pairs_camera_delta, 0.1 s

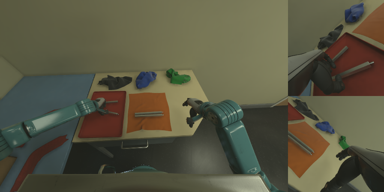R 223 92 534, 0 62 78, 0 -78 62, 96, tips 15 -12 123, 21 106 124, 4 106 125. L -263 92 702, 0 62 78, 8 78 -62, 14, tips 18 -27 106, 17 -67 107, 6 -43 75. Base. Head 0 52. Camera 1428, 0 -62 -78

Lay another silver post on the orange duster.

R: position x=+0 y=+0 z=+0 | L: position x=-1 y=+1 z=+0 rotation rx=+0.0 ry=+2.2 rz=+2.7 grip=+1 thumb thumb_x=+0 thumb_y=+1 thumb_z=+0 index index_x=+0 index_y=+0 index_z=+0 middle middle_x=+0 middle_y=+0 middle_z=+0 | base forward=+0 left=+0 turn_left=+0.0 | head pan=+0.0 tilt=-0.1
